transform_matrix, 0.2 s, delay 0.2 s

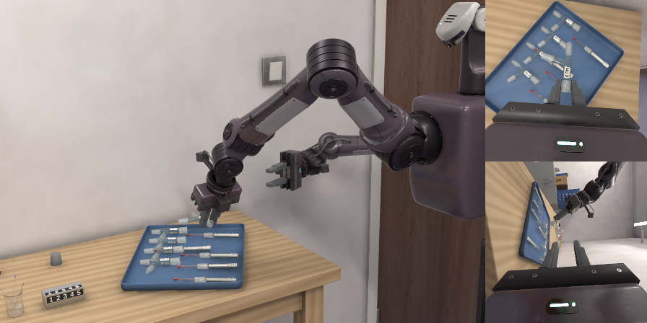R 494 294 150, -34 94 0, 0 0 100, 30. L 385 549 105, 51 2 -86, 4 -100 0, 18. Camera -916 1176 633, 84 -47 -25, -50 -87 -3
right matrix: -0.939 0.001 -0.344 0.494 -0.344 -0.001 0.939 0.294 0.001 1.000 0.001 0.150; gripper: 0.030
left matrix: 0.859 0.042 0.509 0.385 0.038 -0.999 0.018 0.549 0.510 0.003 -0.860 0.105; gripper: 0.018

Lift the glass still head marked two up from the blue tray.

right matrix: -0.939 0.001 -0.343 0.494 -0.343 -0.001 0.939 0.294 0.001 1.000 0.001 0.150
left matrix: 0.771 -0.436 0.464 0.403 -0.370 -0.900 -0.231 0.489 0.518 0.007 -0.855 0.128; gripper: 0.000
